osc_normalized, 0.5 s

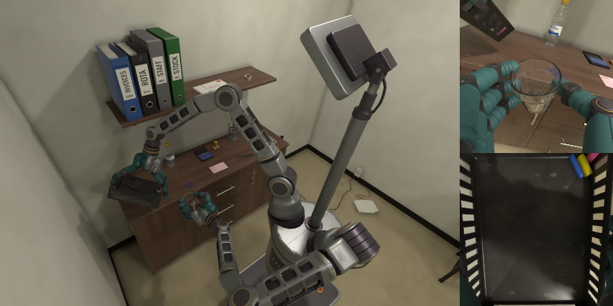R 591 -723 227, 45 8 -89, -76 55 -33, 202, tips 0 -147 210, 37 134 223, 0 135 222, -37 144 217. L 343 -621 63, 3 -97 -23, -97 -9 24, 64, tips 0 47 231, 37 -45 234, 0 -46 234, -37 -41 234. Camera 723 282 1263, -46 -61 -65, -81 58 2

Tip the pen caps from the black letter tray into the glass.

[-0.002, -0.002, 0.001, -0.001, -0.004, 0.001, -1.00, 0.000, 0.000, 0.000, 0.000, 0.000, 0.000, 0.000, 0.000, 0.000, 0.000, 0.000, 0.000, 0.005, -0.001, -0.003, 0.000, 0.000, -0.001, 0.52, 0.000, 0.000, 0.000, 0.000, 0.000, 0.000, 0.000, 0.000, 0.000, 0.000, 0.000, 0.000]
